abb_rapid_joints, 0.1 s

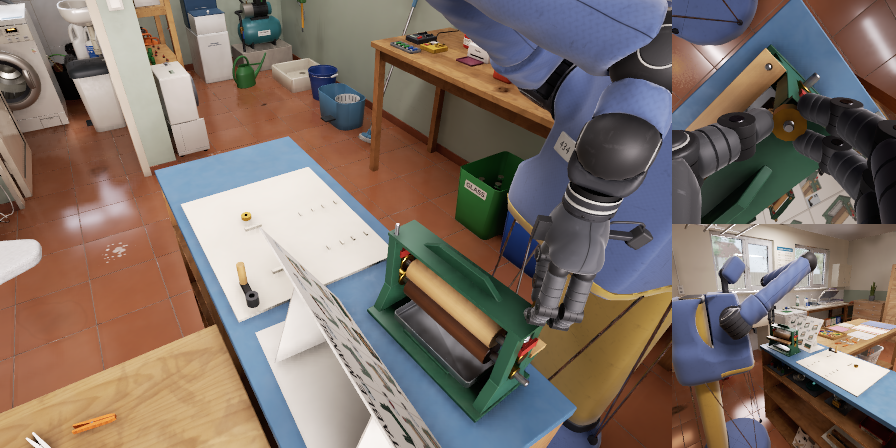R joints 124 -5 -90 116 -71 29 155, 422 258 1108, 1 -1 -100, 49 87 0, 15, tips 0 -19 176, 15 19 177, -15 18 177. Torso joints 644. Base. Camera 831 580 1595, -21 -75 -62, -96 27 0
MoveAbsJ [124.4,-5.0,-90.4,116.0,-71.1,28.7,155.2], vmax, fine, tool0;
g_MoveTo 15.2;
Set_thumb [0.0,-18.9,175.9];
Set_index [15.2,19.3,177.4];
Set_middle [-15.2,18.3,177.4];
Set_torso [644.1];
Set_base [0.0,0.0,0.0];

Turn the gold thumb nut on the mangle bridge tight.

MoveAbsJ [124.6,-5.0,-90.2,115.8,-71.1,28.9,154.2], vmax, fine, tool0;
g_MoveTo 1.6;
Set_thumb [0.0,-16.9,175.9];
Set_index [15.2,18.3,177.4];
Set_middle [-15.2,17.3,177.4];
Set_base [0.0,0.1,0.0];
